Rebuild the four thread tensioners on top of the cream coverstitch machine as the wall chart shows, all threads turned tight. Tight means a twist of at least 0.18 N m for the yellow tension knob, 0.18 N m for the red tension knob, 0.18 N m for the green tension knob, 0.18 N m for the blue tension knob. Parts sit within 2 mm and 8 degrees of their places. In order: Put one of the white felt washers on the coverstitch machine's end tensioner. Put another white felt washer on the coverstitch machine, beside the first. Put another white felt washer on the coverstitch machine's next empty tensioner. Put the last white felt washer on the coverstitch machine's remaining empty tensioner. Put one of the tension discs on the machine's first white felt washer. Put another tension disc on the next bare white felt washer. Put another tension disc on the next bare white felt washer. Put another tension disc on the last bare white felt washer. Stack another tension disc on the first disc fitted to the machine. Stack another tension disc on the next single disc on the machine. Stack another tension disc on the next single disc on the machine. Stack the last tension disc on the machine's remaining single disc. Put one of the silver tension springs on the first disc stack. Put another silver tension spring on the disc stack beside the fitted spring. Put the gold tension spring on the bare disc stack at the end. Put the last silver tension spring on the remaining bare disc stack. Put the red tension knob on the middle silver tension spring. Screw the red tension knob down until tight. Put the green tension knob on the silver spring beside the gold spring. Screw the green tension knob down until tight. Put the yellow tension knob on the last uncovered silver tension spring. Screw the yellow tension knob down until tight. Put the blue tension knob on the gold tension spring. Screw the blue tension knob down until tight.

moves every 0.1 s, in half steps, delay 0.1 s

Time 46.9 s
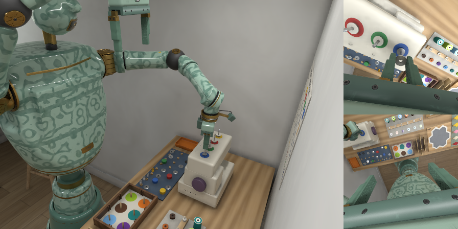C527 R476536418505600497450500413110e413510389 L542643455500600500477500403021e508568515

L500510500
L500510500
L498510500
L498506500
hold
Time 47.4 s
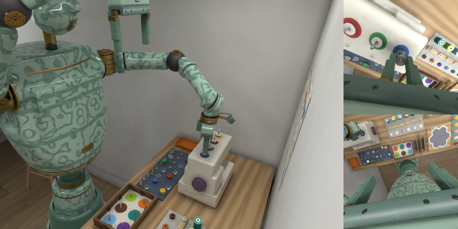C527 R476536418505600497450500413110e413510389 L542646455500600500477500403021e508570515

hold
L500518500
L500536500
L500538500
L500526500
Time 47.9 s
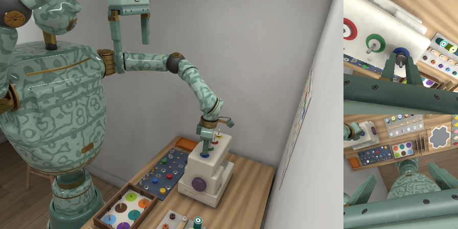C527 R476536418505600497450500413110e413510389 L542651455500600500477500403021e508572514

L498514500
L498504500498500500510
hold
hold
L500500502
